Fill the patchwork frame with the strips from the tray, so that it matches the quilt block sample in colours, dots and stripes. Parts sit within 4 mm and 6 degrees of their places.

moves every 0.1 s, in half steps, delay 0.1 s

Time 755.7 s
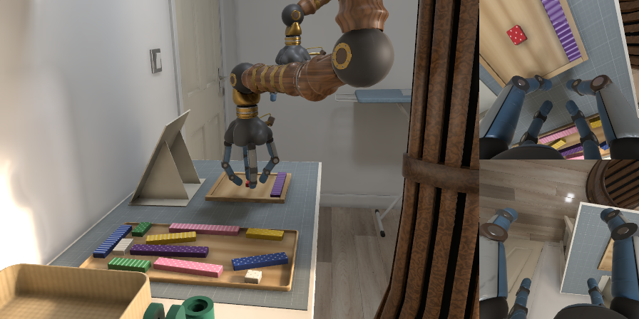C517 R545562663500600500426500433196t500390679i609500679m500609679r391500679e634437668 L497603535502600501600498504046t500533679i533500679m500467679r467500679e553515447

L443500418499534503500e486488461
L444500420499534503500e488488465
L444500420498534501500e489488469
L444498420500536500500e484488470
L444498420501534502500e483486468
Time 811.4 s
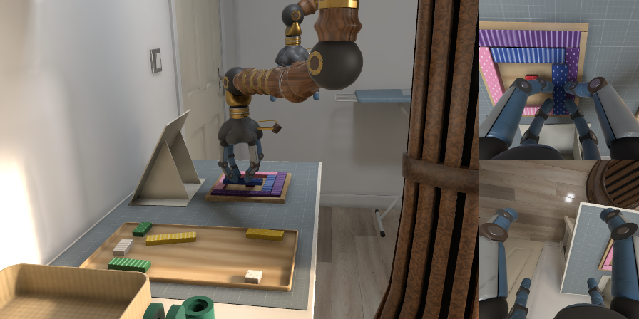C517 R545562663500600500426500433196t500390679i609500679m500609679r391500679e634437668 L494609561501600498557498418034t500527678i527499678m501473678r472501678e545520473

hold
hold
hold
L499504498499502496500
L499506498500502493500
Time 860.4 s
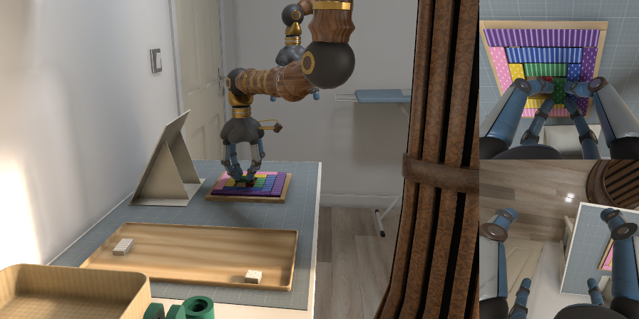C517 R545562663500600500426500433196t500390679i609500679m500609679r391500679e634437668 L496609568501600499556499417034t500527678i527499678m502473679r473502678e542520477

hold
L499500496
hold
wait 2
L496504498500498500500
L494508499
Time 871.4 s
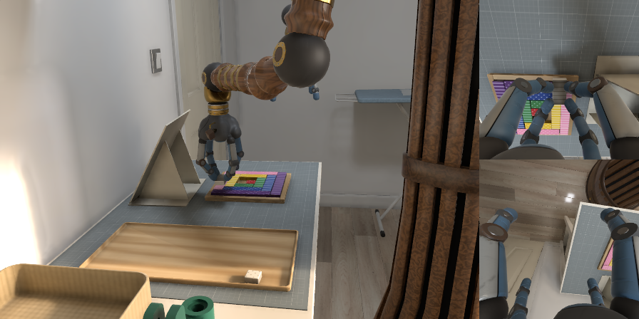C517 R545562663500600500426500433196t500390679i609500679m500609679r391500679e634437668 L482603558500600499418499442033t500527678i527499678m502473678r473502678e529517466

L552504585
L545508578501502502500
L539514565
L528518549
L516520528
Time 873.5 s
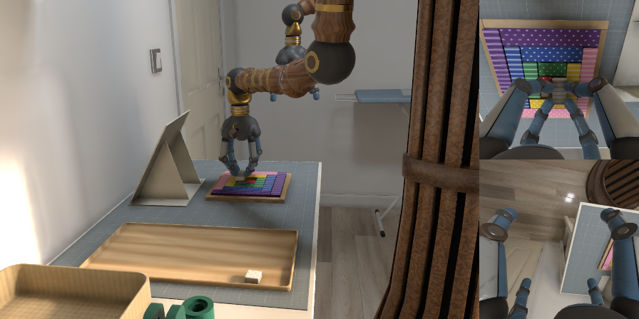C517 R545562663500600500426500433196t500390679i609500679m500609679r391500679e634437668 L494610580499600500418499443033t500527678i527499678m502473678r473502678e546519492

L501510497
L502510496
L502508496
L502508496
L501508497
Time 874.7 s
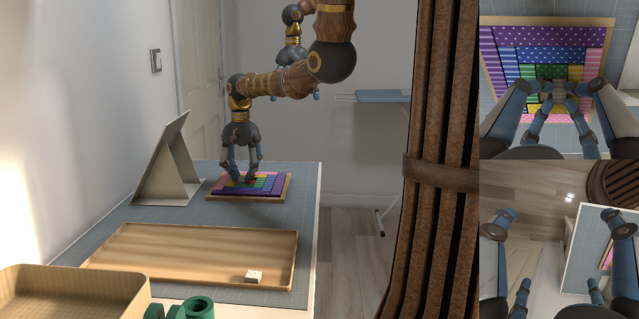C517 R545562663500600500426500433196t500390679i609500679m500609679r391500679e634437668 L494614580499600500418499443033t500527678i527499678m502473678r473502678e547519493

Lt500500499i499501500m498501500r501498499
Lt500503500i503501500m498497500r497498500
Lt500506501i506501501m498494501r495498501
Lm499494501r495499501
hold
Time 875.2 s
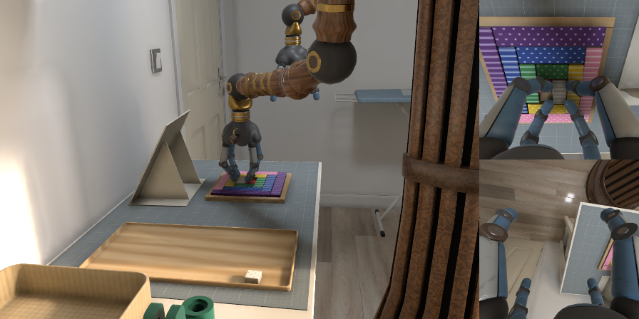C517 R545562663500600500426500433196t500390679i609500679m500609679r391500679e634437668 L494614580499600499417499444043t500532679i531500679m500469679r469500679e547519493

hold
hold
L501478497
L499458496
L499464496
L499478496502500499500
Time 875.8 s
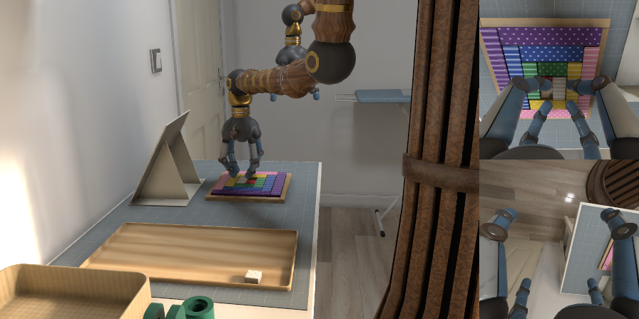C517 R545562663500600500426500433196t500390679i609500679m500609679r391500679e634437668 L494608580499600500417499444046t500533679i532500679m500467679r467500679e545519490

hold
hold
hold
hold
Lt500504501i506500502m500496501r494500502
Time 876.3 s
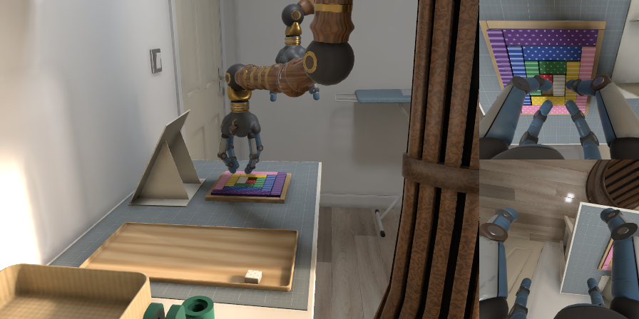C517 R545562663500600500426500433196t500390679i609500679m500609679r391500679e634437668 L494606580499600500417500444046t500533679i532500679m500467679r467500679e545519490

Lt500522506i534500507m500478505r471500507
Lt500545507i569500503m500451506r425500500
Lt500561501i588500488m500438500r402500481
Lt500553495i572500479m500444495r419500473
Lt500533493m500466493
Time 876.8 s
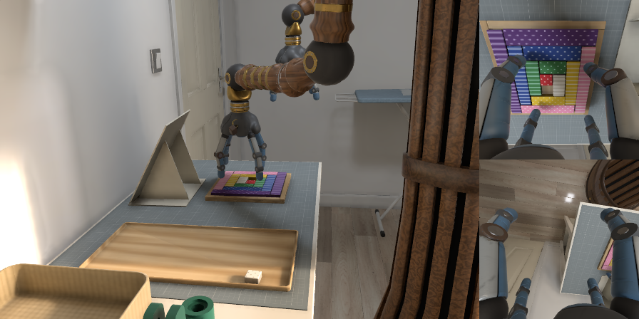C517 R545562663500600500426500433196t500390679i609500679m500609679r391500679e634437668 L494606580499600500417500444170t500596683i620500676m500406683r372500671e545519490

Li517500489r482500486
Lt500505498i515500489
hold
Lr495500496
L501494490t500491500i502500498m500506500r496500496
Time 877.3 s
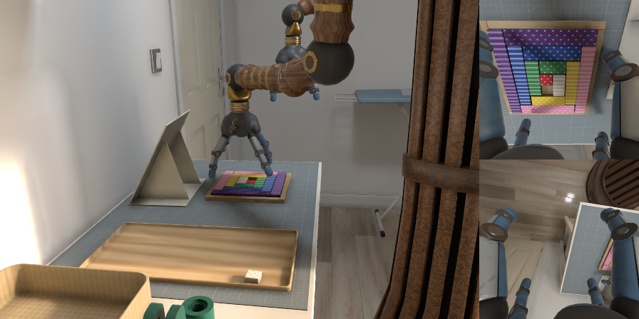C517 R545562663500600500426500433196t500390679i609500679m500609679r391500679e634437668 L494606580499600500417500444195t500610679i645500659m500391679r358500661e545519490

L501488480500498500500t500487500m500511500r496500496
L500484464500494500500t500488500m500512500
L500486447501492497500t500492500m500511500
L501490430501490497500t500495500m500511500
L502492417502488499500t500496500m500511500
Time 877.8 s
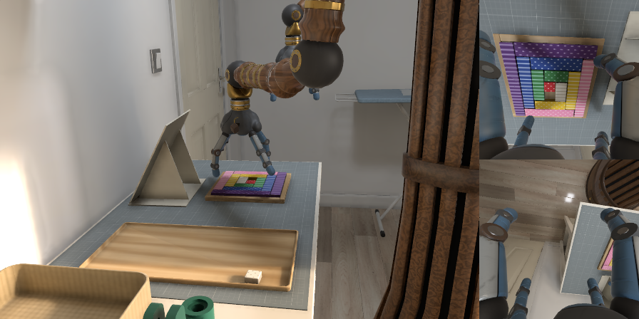C517 R545562663500600500426500433196t500390679i609500679m500609679r391500679e634437668 L494603572499600500420499440169t500595679i643500660m500405679r359500662e537519478

L504496408501488497500t500495500m500511500
L504498406501488497500t500493500m500511500
L504498406501488497500t500492500m500511500
L505500403498488497500t500492500m500511500
L503500404498486497500t500492500m500512500e484470419
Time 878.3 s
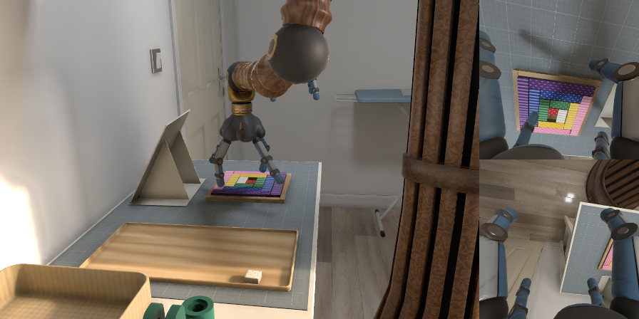C517 R545562662500600500426500433196t500390679i609500679m500609679r391500679e634437668 L495603547499600501428500431143t500585679i643500660m500422679r359500662e523513450

L504500406501486497500t500492500m500512500
L504500406501488497500t500492500m500512500
L504500406499488498500t500492500m500512500
L504500406499486498500t500492500m500512500
L505500407499486498500t500489500m500512500
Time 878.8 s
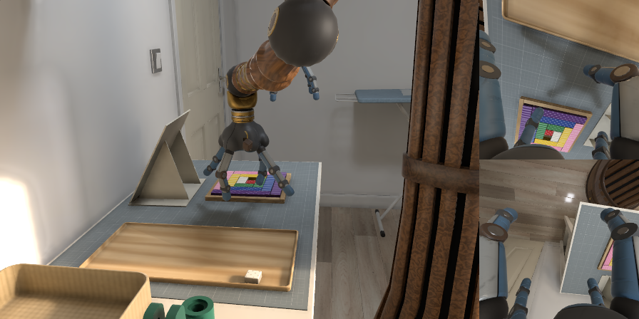C517 R545562662500600500426500433196t500390679i609500679m500609679r391500679e634437668 L496603519500600500438500421109t500571679i643500660m500442679r359500662e524501422

L505500407499488498500t500488500m500513500
L504500406500488500500t500488500m500513495
L504498406500486500500t500487500m500513490
L504498406499486498500t500487500m500511487
L505500407500486500500t500487496m500511489e523452444
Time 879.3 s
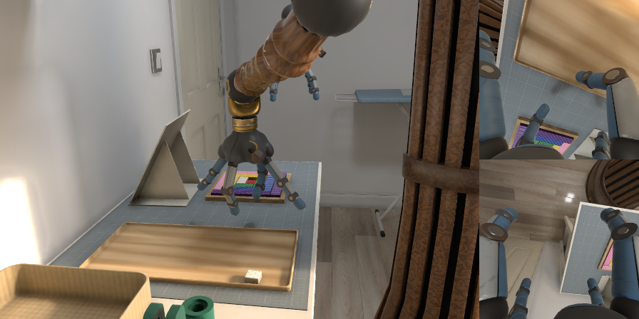C517 R545562662500600500426500433196t500390679i609500679m500609679r391500679e634437668 L497603493500600500449500414069t500551679i643500660m500462670r359500662e531489404

L505500407500488500500t500487490m500509493e525452447
L504500406500488500500t500489488m500503497e530454451
L505500407502486499500t500488488m500503499e532454454
L505498407501486497500t500491494m500502499e533454459
L505498407499488498500t500499502i500500499m500504498r497500498e551464468
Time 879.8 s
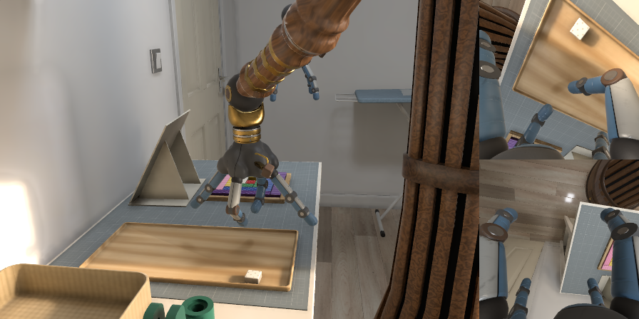C517 R545562662500600500426500433196t500390679i609500679m500609679r391500679e634437668 L499603468500600501460501408042t500532664i643500660m500470663r359500662e540476390

L505502407500488500500t500504503i503500497m500501500r495500495e589484486
L506510409500486500500t500501497e616504504
L506518416498488501500t500497496e597510515
L506528433498490501500t500495496e551506511
L502532453t500496499e516504506
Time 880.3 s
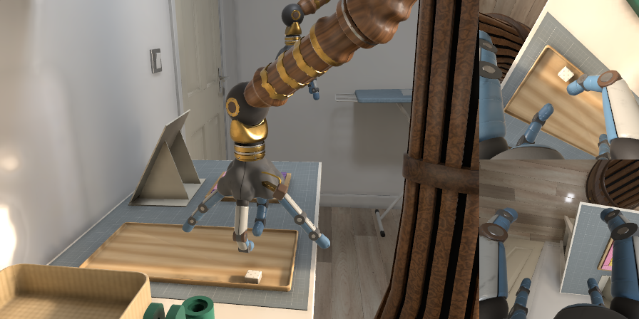C517 R545562662500600500426500433196t500390679i609500679m500609679r391500679e634437668 L500607445500600500471501404040t500531663i643500661m500471663r354500657e563474390

L501530473500496500500t500498500
L499522488t500499500i503500497
hold
L503500498
Li503500497
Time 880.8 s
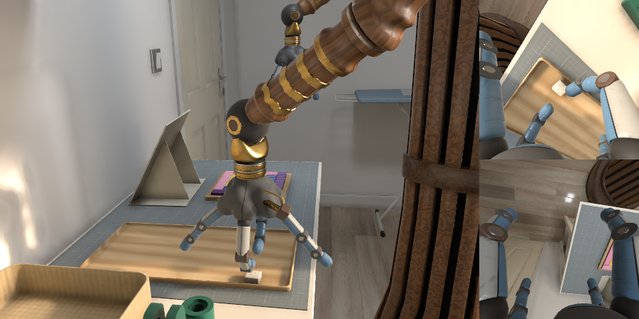C517 R545562662500600500426500433196t500390679i609500679m500609679r391500679e633437668 L500612441501600501473501404038t500529663i642500661m500471663r354500657e563475391

hold
Li503500497
L500500500i503500497
L501500502i503500497
L501500502i503500497
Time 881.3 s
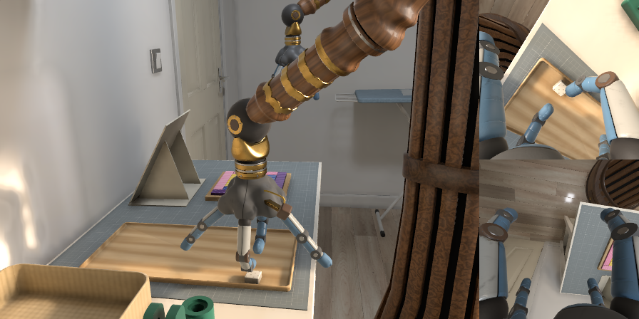C517 R545562662500600500426500433196t500390679i609500679m500609679r391500679e634437668 L500612441500600500473501404038t500529663i640500663m500471663r354500657e563475391

Li503500497
Li503500497
Li504500496
L502502499
L501516494i506500495
L502532492498502501500
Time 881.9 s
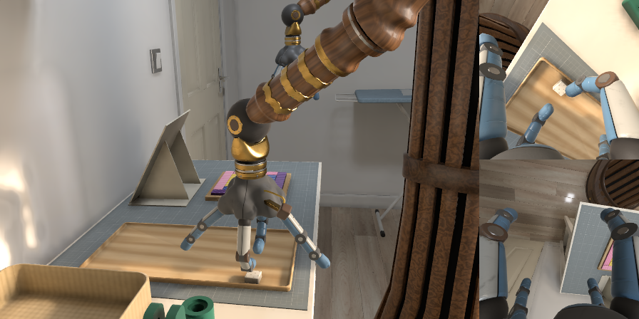C517 R545562662500600500426500433196t500390679i609500679m500609679r391500679e634437668 L500612441500600500473501404038t500529663i637500665m500471663r354500657e562476391

L503536493
L502528499i505500496
L502518499i505500496
L502510499i505500496
Li505500496
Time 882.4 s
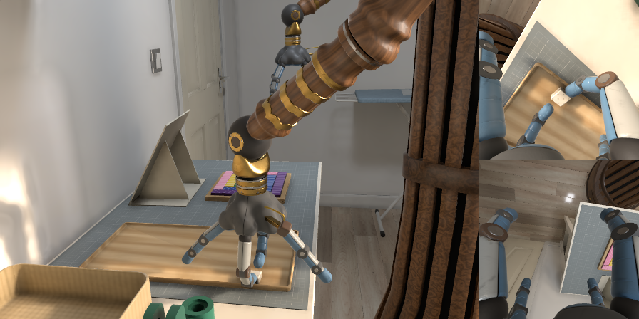C517 R545562662500600500426500433196t500390679i609500679m500609679r391500679e634437668 L500620440500600500472500404038t500529663i642500661m500471663r354500657e561479394

L502500499
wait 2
Lt500498500m500502500
Lt500492500m500505500
Lt500493500
Lm500505500
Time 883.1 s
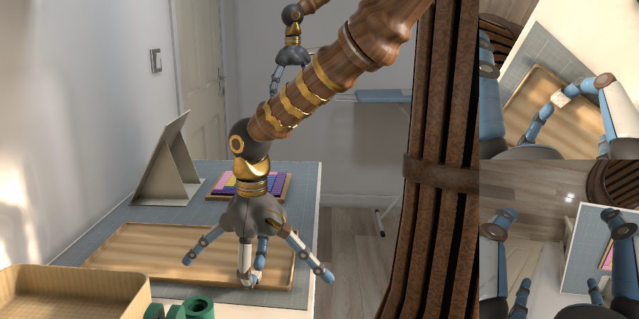C517 R545562662500600500426500433196t500390679i609500679m500609679r391500679e634437668 L500620440500600500472500404028t500523663i644500659m500475663r354500657e561479394

Lt500496500m500505500
Lm500505500
Lt500499499i500500499m500502498r502500502
Lt500499499i499500501m500502498r503500503
Li499500501r504500503
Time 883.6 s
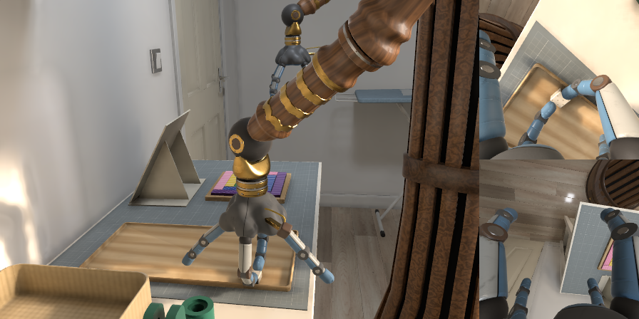C517 R545562662500600500426500433196t500390679i609500679m500609679r391500679e634437668 L500620440500600500472500404022t500521663i642500661m500478663r355500658e561479394

Lm500501499r505500504
Li499500500r505500504
hold
hold
L502498499i497500502r501500501
L502494499
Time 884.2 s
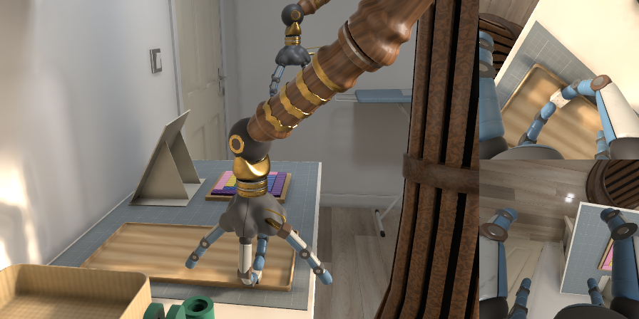C517 R545562662500600500426500433196t500390679i609500679m500609679r391500679e634437668 L500620440500600500472500404023t500520663i640500662m500478663r362500663e561479394

L502482499
L501468502
L502450511
L502440528
L501444559
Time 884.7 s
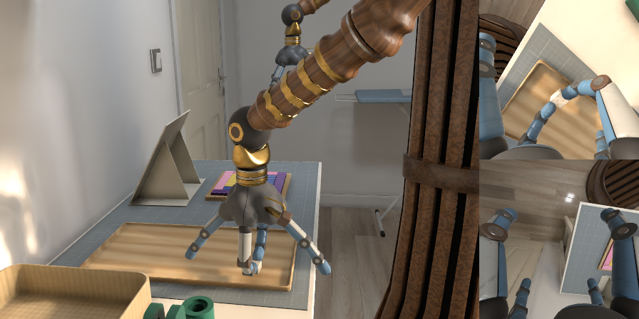C517 R545562662500600500426500433196t500390679i609500679m500609679r391500679e634437668 L500611442500600500472500404023t500520663i638500664m500478663r362500664e563475391

L502456585500498500500
L503472601
L503486609
L504496610500498500500
L503498609
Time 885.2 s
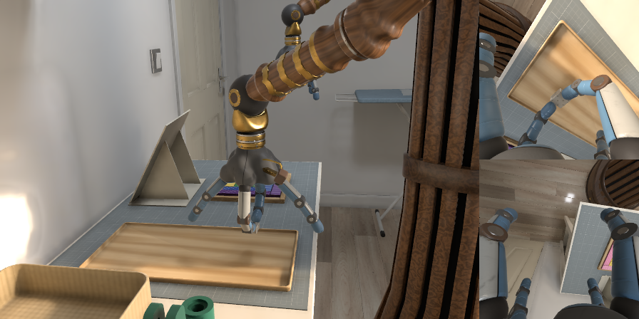C517 R545562663500600500426500433196t500390679i609500679m500609679r391500679e634437668 L500603468500600500473500404023t500520663i638500664m500478663r362500664e561486400

L505500608502498499500
L504500606
L502500607500498500500
L503498609
L503498609500498500500
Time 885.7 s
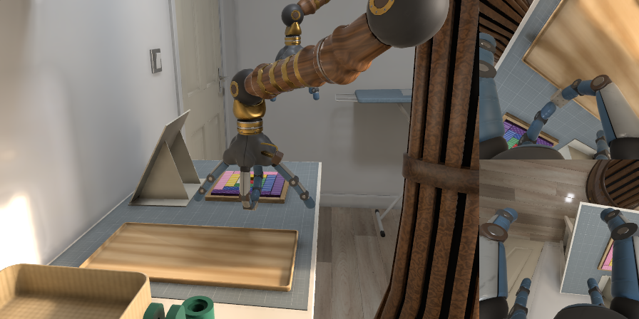C517 R545562662500600500426500433196t500390679i609500679m500609679r391500679e634437668 L501603495500600500475500403023t500520663i638500664m500478663r362500664e557498413

L504500606
L504500606501498502500
L504498606
L504498606500498500500
L502498607
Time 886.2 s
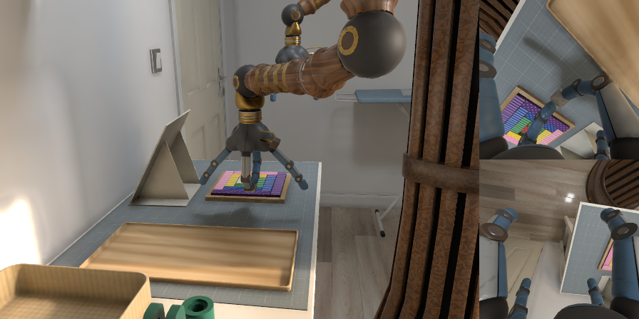C517 R545562663500600500426500433196t500390679i609500679m500609679r391500679e634437668 L501603525500600500477500403023t500520663i638500664m500478663r362500664e551511435

L502498607500498500500
L504498606
L504498606501498502500
L504500606
L501504605503498501500
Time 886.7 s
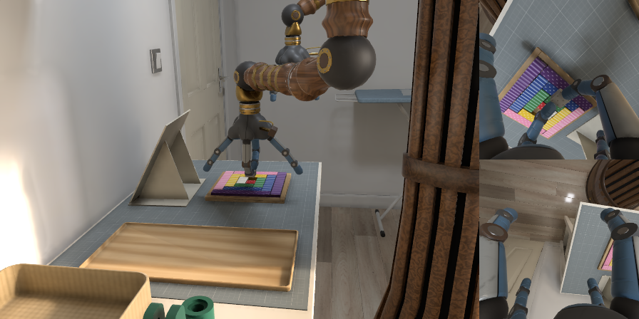C517 R545562663500600500426500433196t500390679i609500679m500609679r391500679e634437668 L502603558500600500479499402023t500520663i638500664m500478663r362500664e547519467

L502512603
L502524585500498500500
L504534563
L502534535
L502528513
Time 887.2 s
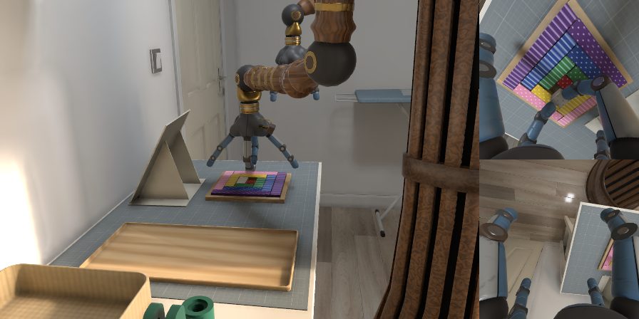C517 R545562663500600500426500433196t500390679i609500679m500609679r391500679e634437668 L502610582500600499480499402023t500520663i638500664m500478663r362500664e545519489

L500516500
hold
hold
hold
L499504498
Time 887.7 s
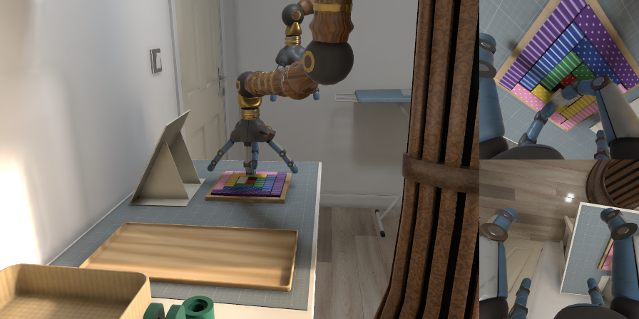C517 R545562663500600500426500433196t500390679i609500679m500609679r391500679e634437668 L502613583500600500480500402023t500520663i638500664m500478663r362500664e545519490

L496510498
L498512497
L501510497
L501508497503498501500
L499508498
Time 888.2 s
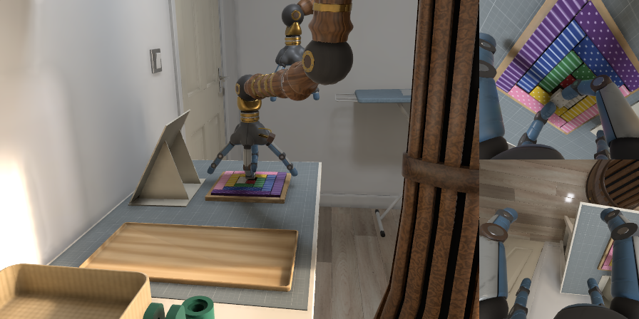C517 R545562663500600500426500433196t500390679i609500679m500609679r391500679e634437668 L502616583500600500480500402023t500520663i638500664m500478663r362500664e545519490

L501510497500500500500
L501510497
L499506498
hold
hold
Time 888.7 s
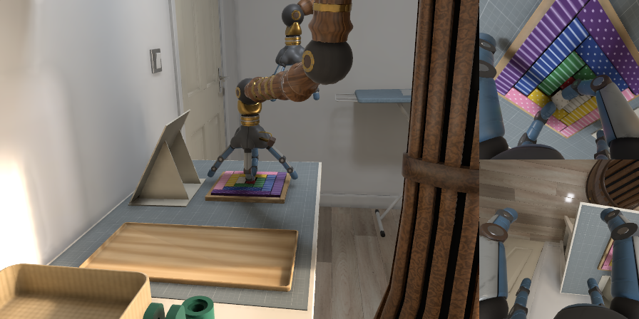C517 R545562663500600500426500433196t500390679i609500679m500609679r391500679e634437668 L502618583500600500481500402023t500520663i638500664m500478662r362500664e545519491

Lt500499499m500501500
L501500497
Lt500501500m500499500
Lt500502500
Lt500503500m500497499
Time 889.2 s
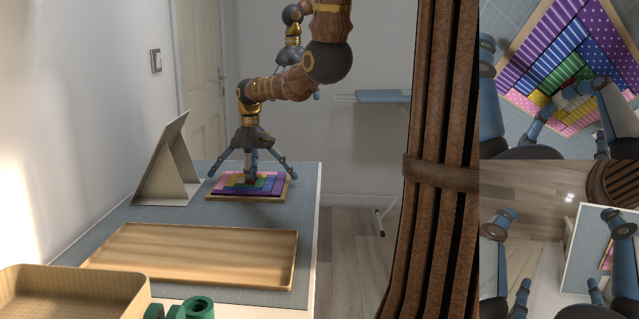C517 R545562663500600500426500433196t500390679i609500679m500609679r391500679e634437668 L502618583500600500481500402023t500521663i638500664m500478663r362500664e545519491

Lt500505500i504500497m500496500r497500497
Li506500496r495500496
Li507500495r494500495
Lr495500496
Li502500498
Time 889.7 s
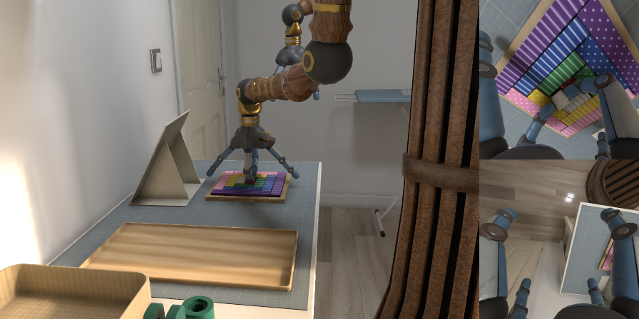C517 R545562663500600500426500433196t500390679i609500679m500609679r391500679e634437668 L502618583500600500481500402032t500526663i644500659m500474663r357500660e545519491

hold
Lr499500499
Li503500497
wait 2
L499498496
hold
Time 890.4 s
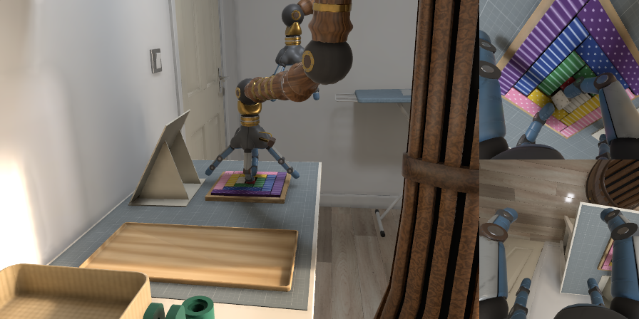C517 R545562663500600500426500433196t500390679i609500679m500609679r391500679e634437668 L502618583500600500481500402033t500526663i643500660m500474663r355500658e545519491

hold
hold
L501486497t500506500m500494500
L501472497
L501458497
L501446497
